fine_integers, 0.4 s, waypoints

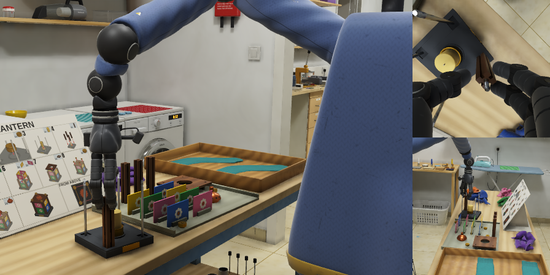R 615 187 140, -3 1 -100, -61 79 3, 28, tips 0 -26 176, 15 25 178, -15 24 178. Camera -242 975 506, 58 -79 -19, -80 -59 2
61497,18711,13960,10064,-29523,-323,2772,0,-2568,17645,1517,2464,17804,-1517,2442,17798

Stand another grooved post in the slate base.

61538,18714,15497,10064,-29523,-323,2913,0,-2603,17640,1517,2531,17800,-1517,2504,17795
